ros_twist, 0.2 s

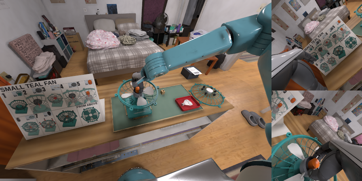R 506 -122 190, -1 -1 -100, 98 21 -1, 33, tips 15 23 124, 24 71 126, 6 70 125. L 300 426 317, 0 0 -100, -100 0 0, 96, tips 15 12 123, 21 -106 124, 4 -106 125. Base. Head -14 46. Camera 160 -20 549, 68 -17 -72, -25 -97 0

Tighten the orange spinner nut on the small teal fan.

right_twist: {linear: {x: -0.001, y: -0.002, z: -0.004}, angular: {x: 0.00, y: -0.02, z: 1.42}}
right_gripper: {position: 0.032}
right_thumb: {thumb_x: 0.000, thumb_y: 0.000, thumb_z: 0.000}
right_index: {index_x: 0.000, index_y: 0.000, index_z: 0.000}
right_middle: {middle_x: 0.000, middle_y: 0.000, middle_z: 0.000}
left_twist: {linear: {x: 0.000, y: 0.000, z: 0.000}, angular: {x: 0.00, y: 0.00, z: 0.00}}
left_gripper: {position: 0.096}
left_thumb: {thumb_x: 0.000, thumb_y: 0.000, thumb_z: 0.000}
left_index: {index_x: 0.000, index_y: 0.000, index_z: 0.000}
left_middle: {middle_x: 0.000, middle_y: 0.000, middle_z: 0.000}
cmd_vel: {linear: {x: 0.000, y: 0.000}, angular: {z: 0.00}}
head: {pan: 0.00, tilt: 0.00}
